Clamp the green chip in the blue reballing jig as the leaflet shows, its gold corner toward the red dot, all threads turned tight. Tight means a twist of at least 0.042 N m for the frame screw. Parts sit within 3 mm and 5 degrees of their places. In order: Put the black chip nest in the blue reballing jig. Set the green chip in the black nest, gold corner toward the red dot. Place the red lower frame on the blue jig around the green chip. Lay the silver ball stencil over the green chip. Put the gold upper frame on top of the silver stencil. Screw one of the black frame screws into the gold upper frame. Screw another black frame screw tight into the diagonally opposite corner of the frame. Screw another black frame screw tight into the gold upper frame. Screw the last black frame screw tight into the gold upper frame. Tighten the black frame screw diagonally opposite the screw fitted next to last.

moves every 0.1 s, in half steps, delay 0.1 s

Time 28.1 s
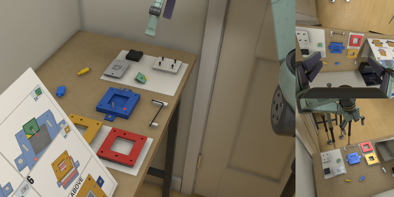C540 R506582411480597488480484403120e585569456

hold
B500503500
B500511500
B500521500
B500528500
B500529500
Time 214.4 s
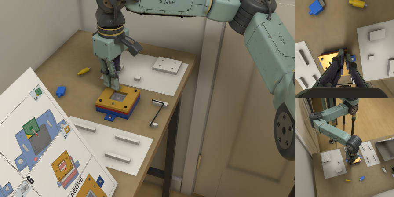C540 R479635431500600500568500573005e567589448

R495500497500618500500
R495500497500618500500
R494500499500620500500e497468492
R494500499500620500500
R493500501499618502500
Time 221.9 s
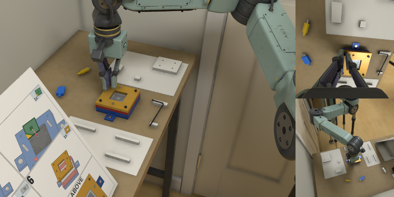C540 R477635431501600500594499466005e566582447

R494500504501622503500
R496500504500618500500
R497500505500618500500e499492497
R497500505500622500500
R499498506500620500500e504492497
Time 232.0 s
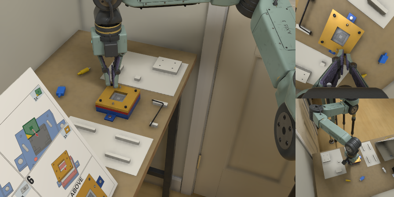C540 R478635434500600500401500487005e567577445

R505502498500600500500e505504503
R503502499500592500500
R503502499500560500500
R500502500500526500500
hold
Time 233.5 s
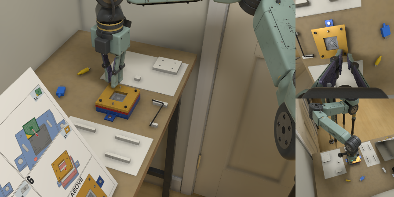C540 R479632433500600500406500533013e569575445

R509492496500394500503e504530511
R512494495500390500503
R513498493500388500500
R512498495500390500500
R512498495500388500500
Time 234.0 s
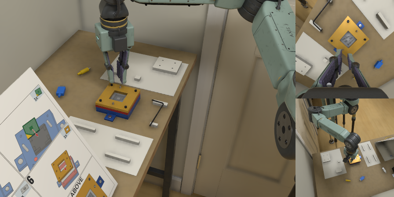C540 R482630432500600500418500442016e570582447

R514500494500388500500
R514500494500390500500e513502502
R513502496500392500500e513496500
R513500496500390500500
R513502493500388500500e511504501
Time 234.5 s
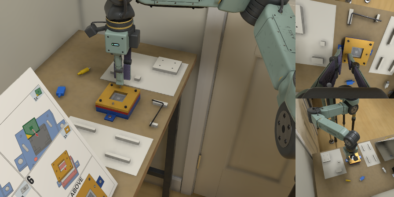C540 R485630431500600500502500400016e573585448

R514500494500388500500e512494499
R514500494500390500500e511502501
R513500496500390500500e511500501
R513502496500390500500e510494498
R514500494500388500500
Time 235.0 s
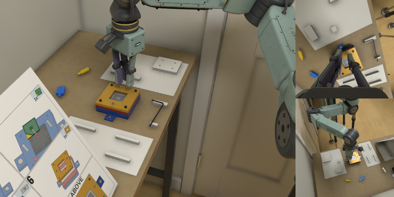C540 R489630429500600500584500446016e576584448

R514500494500388500500e509502500
R512502495500390500500e512496499
R514502494501390498500e511502501
R514502494500390500500e509502500
R513502496500392500500e512498499
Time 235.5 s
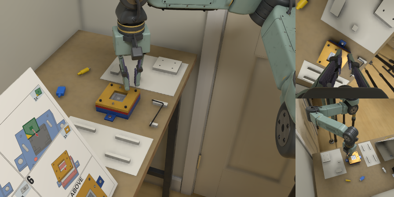C540 R492631428500600500592500539016e579585448

R513500496500388500500e511504501
R512502495500390500500e514494498
R512506495500404500500e513492497
R512506495501422498500
R509506496500452500500
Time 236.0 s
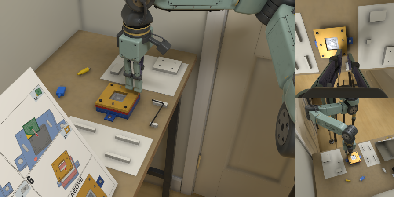C540 R495632426500600500534500594016e582584448

R503502499500482500500
hold
hold
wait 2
R500502500
hold
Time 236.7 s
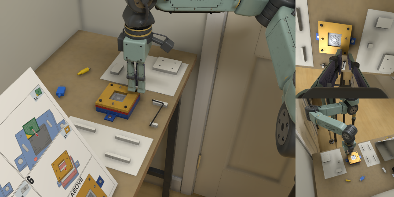C540 R496632426500600500521500598016e582586448

hold
hold
R500512500
R501520498
R501518498
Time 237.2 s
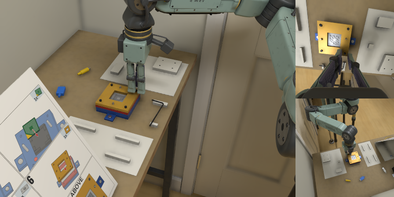C540 R496634426500600500521500598016e582586448

R500506500500500500484
hold
hold
hold
hold
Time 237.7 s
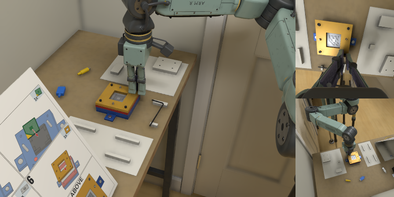C540 R496635426500600500521500598006e583587449

hold
hold
hold
R501500498500508500500
R499500497500548500500
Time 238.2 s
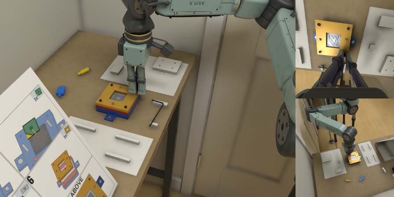C540 R496635426500600500521500598005e583587449

R498500495500590500500
R496500494500614500500
R496500496499620502500
R496500496499622502500e502458487
R493500496499620502500
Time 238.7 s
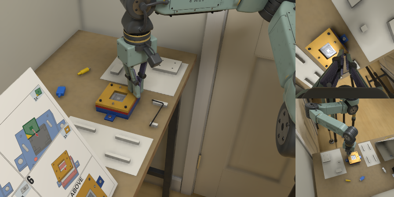C540 R495635425500600500587500550005e583581447

R492500498500620500500e495478493
R494500499500622500500e495494497
R493500501500620500500e496500500
R495500502500620500500e496504503
R494500504500618500500
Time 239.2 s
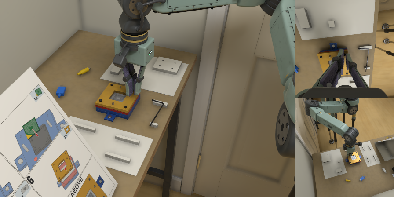C540 R494635425500600500580500440005e582576446

R496500504500622500500e499504502
R497500505502622501500
R497500505500614500500e498512504
R498500504500588500500e499516506
R499500502500560500500
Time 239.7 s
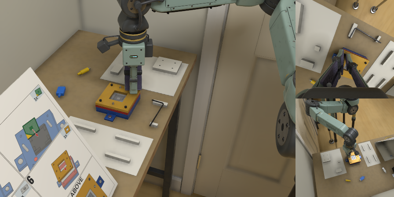C540 R493635427500600500494500400005e581577446

R499500502502544501500
R500500500500490500500
hold
hold
R500500500500500500500
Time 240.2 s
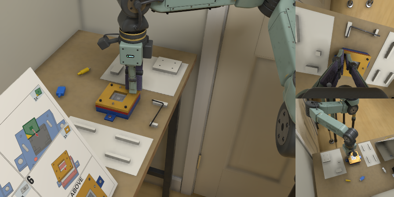C540 R493635427500600500490500401005e581577446

hold
R500500500500508500500
R499500502500540500500
R501500503502572501500e504486496
R503500504502590501500e504502500
R503500504500592500500
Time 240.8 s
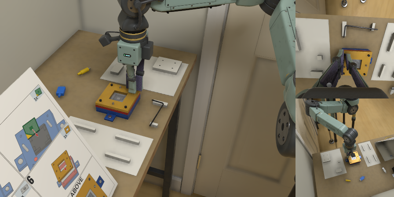C540 R493635427500600500458500409005e582576446

R503500504500594500500e504502500
R504500502500594500500e503508504
R504500502500594500500
R504502502500594500500e505494498
R504502500500594500500e506504501
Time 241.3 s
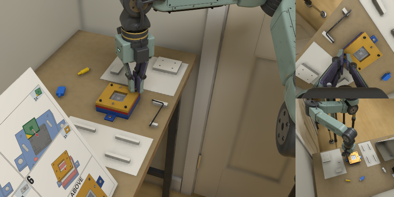C540 R494635428500600500405500469005e583575445

R504502500500592500500
R504502500500592500500e504502500
R505502498500594500500e503510504
R505502498500594500500
R505502498498586499500
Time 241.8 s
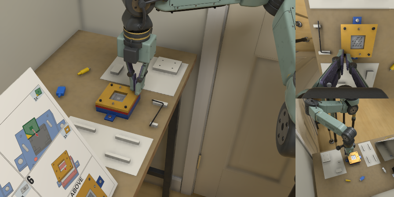C540 R495635428500600500413499548005e584576445

R503502499498552499500
R503502499501520498500
hold
R500502500500500500500
R500502500500500500510
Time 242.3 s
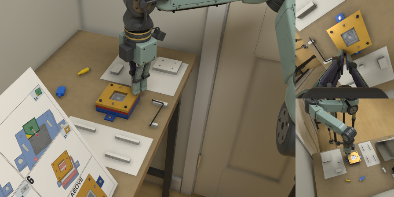C540 R496635428500600500432500574005e585573444

R500502500500498500507
hold
hold
hold
hold
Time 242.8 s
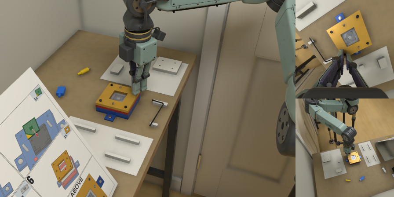C540 R496635428500600500432500574006e585573444

hold
hold
R500498500
R500484500
R500468500502492496500
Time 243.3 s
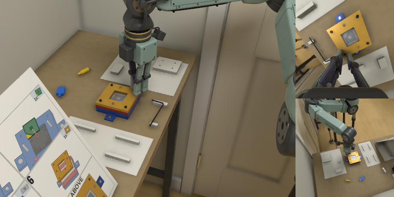C540 R496635428500600500432500573013e585573444

R501454498513466488500e470492498
R497448496525438481500e449496499
R495450493538420479500e444492496
R493450492543412481540e453490495
R488450487547408487540e470488494
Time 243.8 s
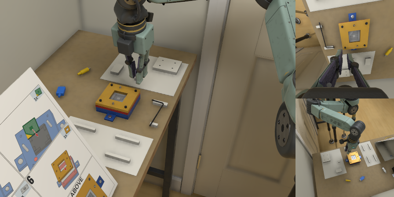C540 R495621427507596526404499529013e575570443

R487452485547408495540e490496497
R485452481550410503540e518496500
R483452480547410510540
R481452479542410519540
R482454478539412524540
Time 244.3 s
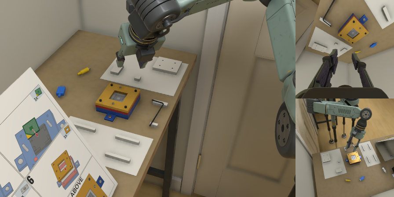C540 R491610422474580555410500457046e578569443

R484460479533418528540
R485466481523434525500e597572508
R492480489512460517500e566544497
R496492496e530516497
R498500499e506508501
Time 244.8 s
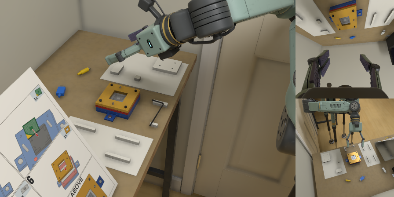C540 R488602418432559544446500416090e600583445

hold
hold
hold
hold
hold
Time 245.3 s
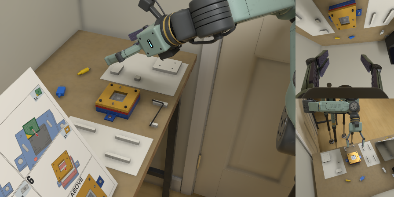C540 R488602418432559543446500416090e600584445

hold
hold
hold
hold
hold
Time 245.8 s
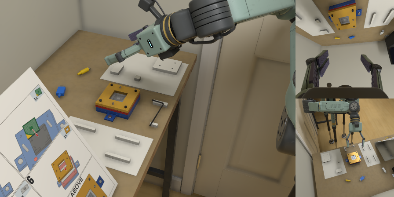C540 R488602418432559543446500416090e600584445

done
